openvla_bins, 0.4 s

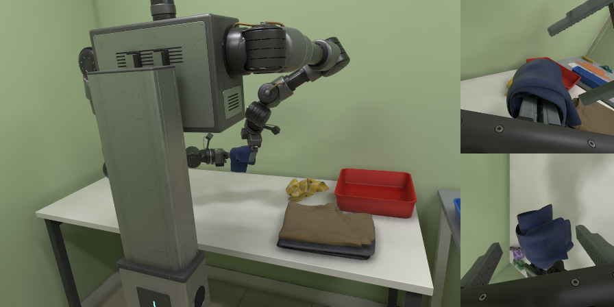R 78 -26 1320, -10 55 83, 14 83 -54, 108. L 47 3 1367, 98 -5 17, 17 14 -97, 4. Base. Camera 636, -8 -95 -30

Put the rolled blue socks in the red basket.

124 149 158 128 128 128 250 128 128 128 128 128 128 0 128 128 128
